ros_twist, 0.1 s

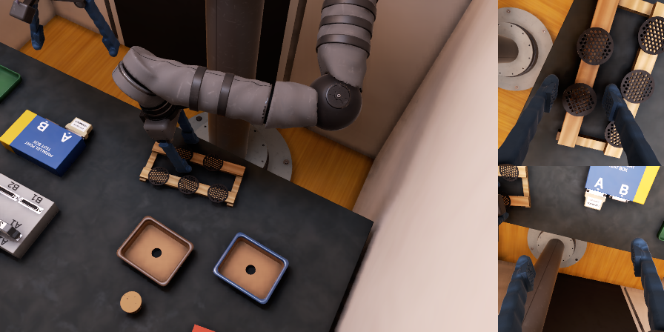R 399 -175 246, 0 0 -100, 26 -96 0, 124. L 428 42 28, -4 26 -97, 99 17 0, 59. Camera 885 284 898, -47 -10 -87, -32 94 6

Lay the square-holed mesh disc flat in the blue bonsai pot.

right_twist: {linear: {x: 0.000, y: 0.000, z: 0.000}, angular: {x: 0.00, y: 0.00, z: 0.00}}
right_gripper: {position: 0.124}
left_twist: {linear: {x: 0.000, y: 0.000, z: 0.000}, angular: {x: 0.00, y: 0.00, z: 0.00}}
left_gripper: {position: 0.040}
